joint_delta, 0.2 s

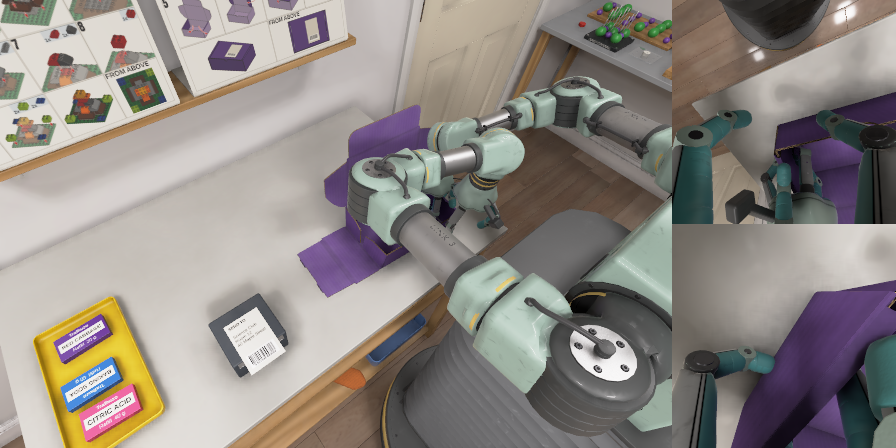R joints 74 28 -98 94 105 -90 7, 476 -117 805, -6 4 -100, 5 100 3, 6, tips 0 -19 129, 5 3 130, -9 3 129. L joints 81 -1 -97 104 108 -102 55, 369 -99 888, 5 -3 -100, -13 99 -4, 79, tips 0 48 147, 42 -24 147, -40 -23 145. Torso joints 388. Base. Camera 115 497 1624, 46 -37 -80, -60 -80 2

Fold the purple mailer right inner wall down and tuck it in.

R511482482491506478524499t500504498i502498501m498499501 L485495493465522500472505t500500500i500500500m494497505 B500500500
